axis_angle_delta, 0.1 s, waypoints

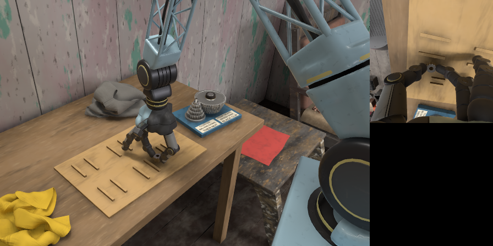R 573 -254 799, -1 0 -100, 99 -14 -1, 20, tips 0 -23 175, 30 104 172, 0 20 177, -30 103 172. Camera 170 457 1483, 33 -75 -57, -90 -44 5

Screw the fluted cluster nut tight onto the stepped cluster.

position: 0.2 -1.6 1.5; rotation: 0.00 0.00 1.00 7.6; gripper: 0.6; thumb: 0.0 1.0 -0.4; index: 0.0 -0.6 0.3; middle: 0.0 -1.5 -0.6; ring: 0.0 -0.6 0.3
